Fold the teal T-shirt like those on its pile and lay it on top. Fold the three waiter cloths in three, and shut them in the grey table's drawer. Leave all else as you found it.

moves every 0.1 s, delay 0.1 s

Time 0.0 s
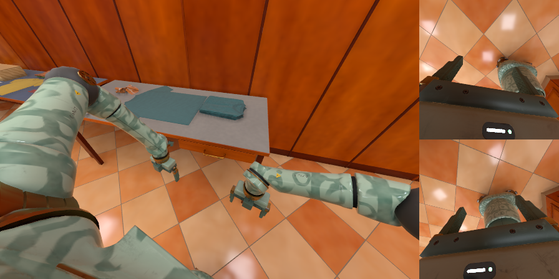C542 R536645301500600500587500451110e586555262 L448652344500600499587500450110e420533326 E530542

hold
E510496
E535486
E569472
E602458
E621450
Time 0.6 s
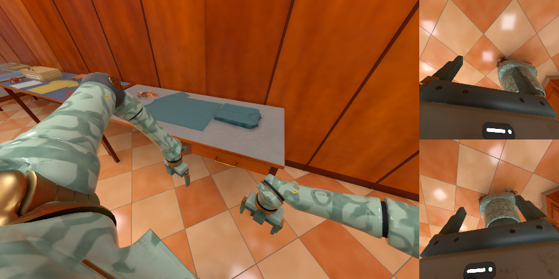C537 R552647291500600500574500433110e592558241 L475655351500600499574500432110e444535340 E542537

E623450
E606457
E573470
hold
hold
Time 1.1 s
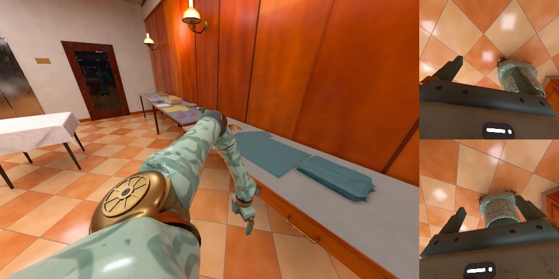C525 R578653256500600500533500406110e590563193 L540660346499600499532500405110e507541351 E571525

hold
hold
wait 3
L499498501
L497495505501499500500
L493490511502498501500e485495505
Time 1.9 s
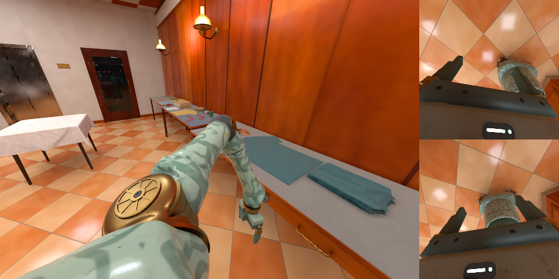C525 R579654255500600500531500405110e589564192 L542660345499600499530500405110e509541351 E572525

R499499499 L489484517503496501500e475493508
L485478521503495501500e468492509
L482475522503494502500e460494510
Re499498500 L479474520503493502500e453497508
R499500500 L476475516503493501500e447505506
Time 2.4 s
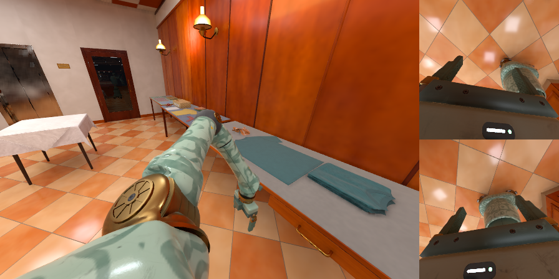C525 R579654255500600500531500405110e589564192 L535649356497600505539506408110e491538356 E572525

L477478510502493501500e444513503
L482481503500494500500e446523499
L487485495499496499500e451533498
L495487489499498497500e458541493
L504489483499501496500e467550489
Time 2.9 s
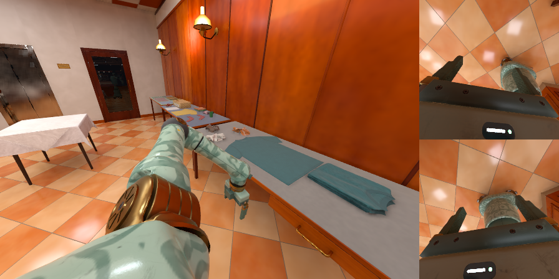C525 R579654255500600500531500405110e589564192 L527640357498600505547505412110e463552355 E572525

L513490479499503495500e480554488
L523489475500505493500e492557486
L527488476501506492500e502557484
L532484478502506491500e511552484
L533483479502506491500e518546484
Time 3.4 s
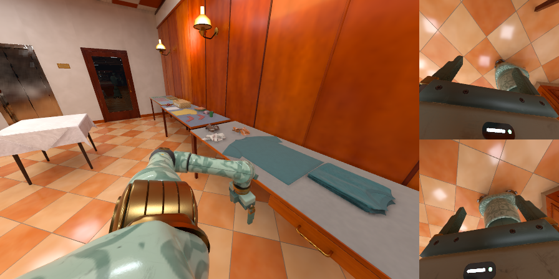C525 R579653255500600500531500405110e589563192 L536634347510599504540500409110e460579348 E572525

L531482481503506492500e522539485
L527483485503506493500e522530487
L522485489503504494500e518522490
L515489492502503495500e513514493
L508494495e507508496
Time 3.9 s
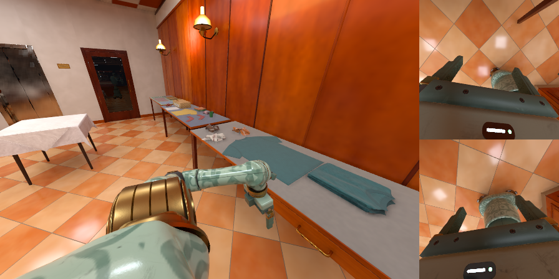C525 R579653255500600500531500405110e589564192 L551626339523597508532500405110e469594342 E572525

hold
hold
hold
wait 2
R498500500501501501500
R494500503502502503500
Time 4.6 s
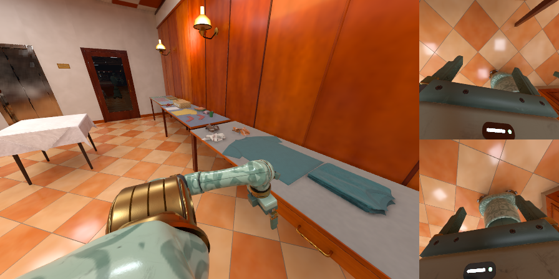C525 R579653255499600500531500405110e589564191 L552625338524597508531500405110e470594341 E572525

R486500507504505507500
R478498511507509511500e501508494
R471496515510512515500e501509490
R466492520512516520500e501513487
R462486524514520524500e500518484
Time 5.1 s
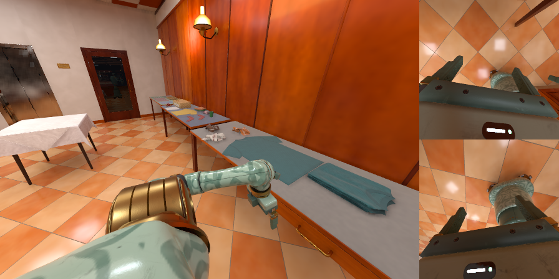C525 R567652261479596516512518402110e589568188 L552625338524597508531500405110e470594342 E572525

R462478529515525529500e500521481
R466468533516529533500e498523478
R473458535516533537500e497525474
R486448535516537542500e495527471
R503441532515541546500e492529468
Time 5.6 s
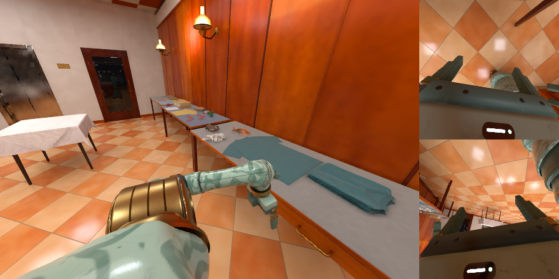C525 R551634278450563559445529422110e588580176 L552625338524597508531500405110e470594342 E572525

R524437526514544550500e489529465
R545437517514546553500e486529462
R567443503514547556500e483529460
R585454486513548559500
R598470466513549561500
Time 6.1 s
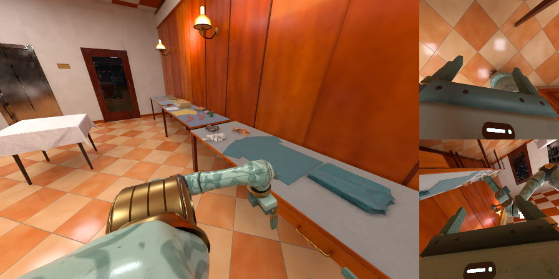C525 R578605284486508599409460490110e582592157 L552625338524597508531500405110e470595341 E572525

R603486447514549561500
R600501432514548560500
R591512421516546559500
R577522412517544557500e476509464
R562531406518544554500e477505465
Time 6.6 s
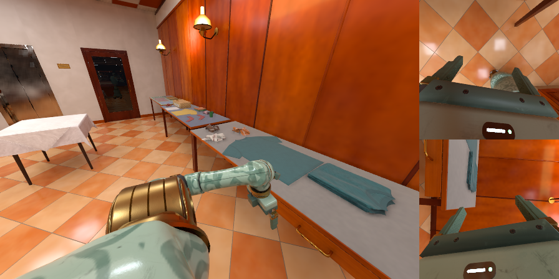C525 R625606249560511579500401514110e570600136 L552625338524597508531500405110e470594341 E572525

R545536402517543551500
R528539402516542547500
R511538405514540544500
R497535411512538540500
R485529418510536537500
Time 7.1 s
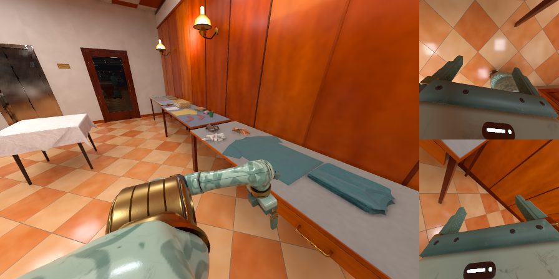C525 R638625201575556536566435462110e559598119 L552625338525597508531500405110e470594342 E572525

R477522427508534533500e482491476
R474514438507530529500e485491480
R473506451508527525500e488491483
R474499461508524522500e491490486
R475495469507521520500e493490489
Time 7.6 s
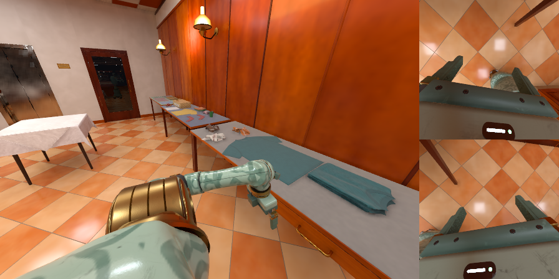C525 R625631171551585513558477421110e551593108 L552625338524597508531500405110e470594342 E572525

R476493474505518518500e495490490
R478492478504516515500e496491491
R480491482503513513500e496492492
R483491486503511511500e496493493
R485492489502509509500e497494495
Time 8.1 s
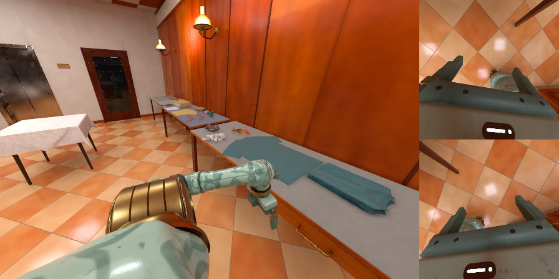C525 R613627160530595509536497407110e548588103 L552625338524597508531500405110e470594342 E572525

R488493491501507507500e498495496
R491494493500505505500e499496496
R494497495e499497497
R497498498500501501500e500499499
hold
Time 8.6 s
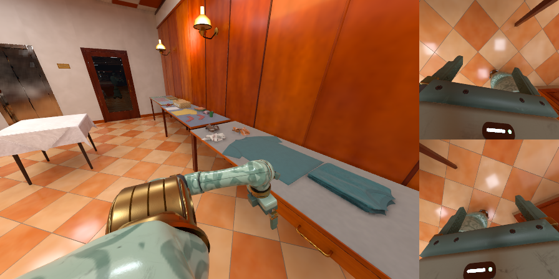C525 R610625157525597508531500405110e547586102 L552625338524597508531500405110e470594342 E572525

hold
R500500500
hold
B501501500
B502504501
B505509502
B508514503
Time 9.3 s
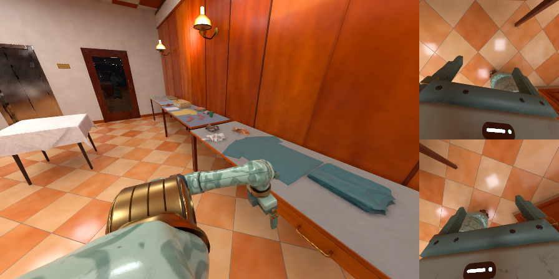C525 R610625157525597508531500405110e547586103 L552625338524597508531500405110e470594343 E572525

B510520504
B513524505
B515529506
B518533506
B520538507
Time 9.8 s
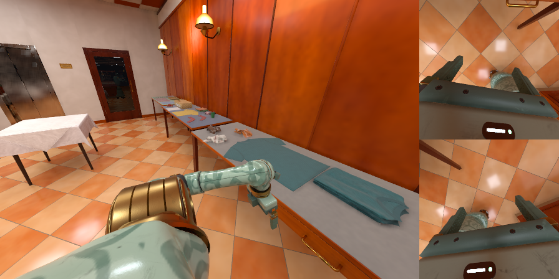C525 R610625157525597508531500405110e548586104 L552625338524597508531500405110e470594344 E572525

B522542508
B524546509
B526549510
B528552511
B529555511
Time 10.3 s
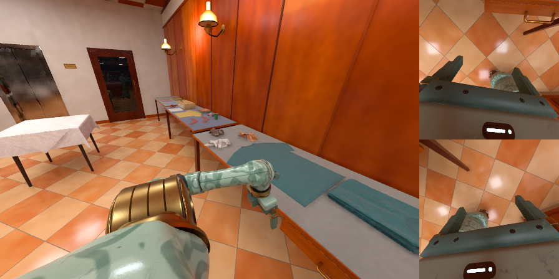C525 R610625157525597508531500405110e548586105 L552625338524597508531500405110e470594345 E572525

B530558511
B532560512
B533562513
B534564513
B534565513
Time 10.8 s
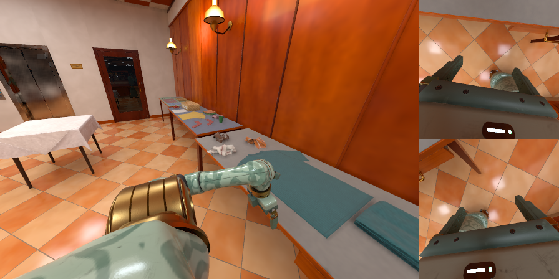C525 R610625157525597508531500405110e548586106 L552625338524597508531500405110e470594345 E572525

B534566513
B534566513
B535567513
B535566513
B534565513
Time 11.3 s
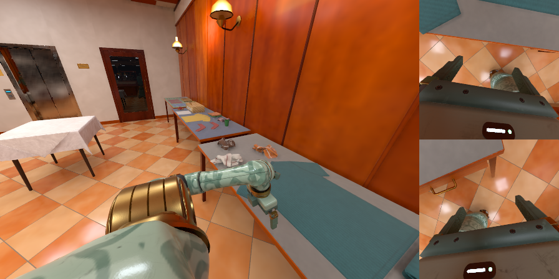C525 R610625157525597508531500405110e549586106 L552625338524597508531500405110e470594346 E572525

B534564513
B533563512
B532561512
B530558512
B529555511
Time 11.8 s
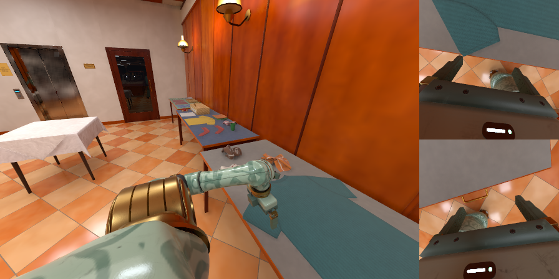C525 R610625157525597508531500405110e548586105 L552625338524597508531500405110e470594345 E572525

B528552510
B527550510
B524546510
B522542509
B520538507
